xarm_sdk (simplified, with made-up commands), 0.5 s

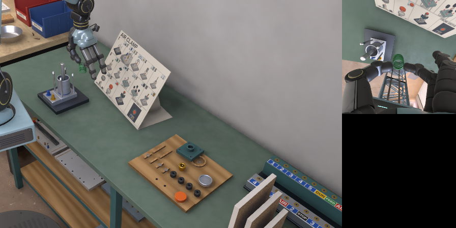R 479 204 243, 0 -1 -100, 35 -94 1, 24, tips 0 -26 158, 30 95 176, 0 21 160, -30 96 176. Camera -98 -1224 1187, 48 63 -61, 84 -54 10
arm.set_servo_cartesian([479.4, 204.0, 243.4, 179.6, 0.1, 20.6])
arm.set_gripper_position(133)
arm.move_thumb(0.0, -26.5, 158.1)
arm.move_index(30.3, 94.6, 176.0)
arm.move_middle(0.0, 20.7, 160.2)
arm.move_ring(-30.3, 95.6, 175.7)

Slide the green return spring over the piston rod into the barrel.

arm.set_servo_cartesian([433.2, 299.1, 253.4, 179.9, 0.1, 11.1])
arm.set_gripper_position(51)
arm.move_thumb(0.0, -20.6, 155.1)
arm.move_index(30.3, 95.2, 175.9)
arm.move_middle(0.0, 11.7, 156.2)
arm.move_ring(-30.3, 95.2, 175.9)
